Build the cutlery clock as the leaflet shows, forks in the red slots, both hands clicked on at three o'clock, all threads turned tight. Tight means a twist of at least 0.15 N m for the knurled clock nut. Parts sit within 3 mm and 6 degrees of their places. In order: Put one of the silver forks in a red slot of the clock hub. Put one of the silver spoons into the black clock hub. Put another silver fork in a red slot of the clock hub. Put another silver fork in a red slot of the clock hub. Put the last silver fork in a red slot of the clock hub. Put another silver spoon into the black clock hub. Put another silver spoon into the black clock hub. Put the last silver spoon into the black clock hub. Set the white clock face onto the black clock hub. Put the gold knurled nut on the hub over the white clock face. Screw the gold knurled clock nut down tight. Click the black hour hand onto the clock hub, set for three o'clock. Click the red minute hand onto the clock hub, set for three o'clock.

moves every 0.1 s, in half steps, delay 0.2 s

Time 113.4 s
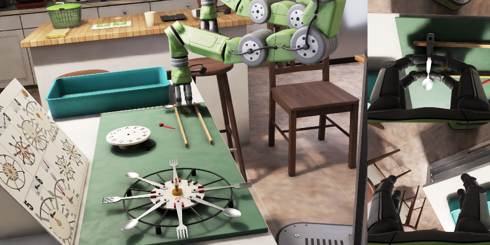C522 R523594722500600500477500403126t518426647i518574647m482574647r482426647e574559671 L491629616500600500512500401006t518512630i518490630m482491631r482509631e552571568

Li500507496r500493495
Lt500495497i500508496m500508495r500492495
Lm500509495r500491495
L503498496t500494497i500510495m500510494r500490494
L503486496
L501472493500496500500t500493496i500511494m500511493r500489493
L498456474500480500500i500512492m500512492r500488492
L495450448500458500500
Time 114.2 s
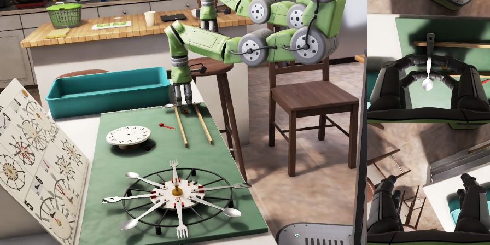C522 R523594722500600500477500403126t518426647i518574647m482574647r482426647e574559671 L491627615500600500513500401005t518512631i518490631m482491631r482509631e552570567

L492456416500430500500
L491470389500408500500
L493484375500394500500
L494492372500392500500
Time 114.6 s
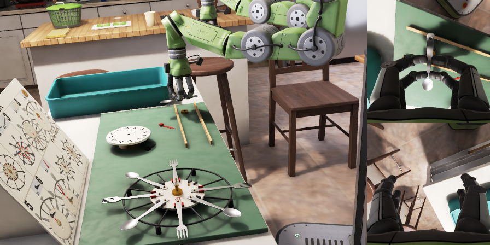C522 R523594722500600500477500403126t518426647i518574647m482574647r482426647e574559671 L490619600500600500555500416005t518512631i518490630m482491631r482509631e555567559

L496496373499392498500t500492495e522506448
L500498371499392498500
L503500372499392498500
L505500371500392500500
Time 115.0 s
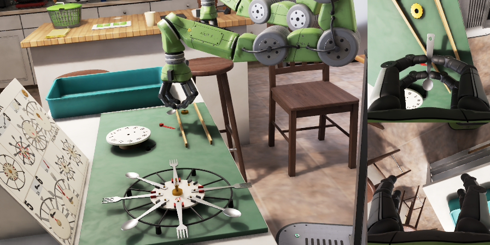C522 R523594722500600500477500403126t518426647i518574647m482574647r482426647e574559671 L489617574500600501598500478005t518512631i518490630m482491631r482509631e561567547

L509500371498392501500
L513500369497392499500
L515500370499392498500
L515500370499392498500
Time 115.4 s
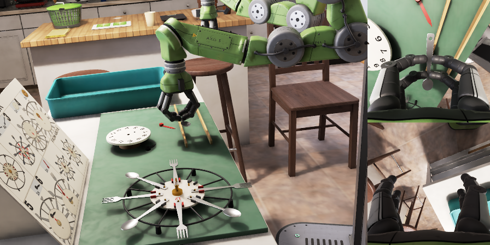C522 R523594722500600500477500403126t518426647i518574647m482574647r482426647e574559671 L490617548500600501585500552005t518512631i518490630m482491631r482509631e566567539

L520500370497392499500
L521500369497390499500
L527500371498392501500
L529500370498394501500
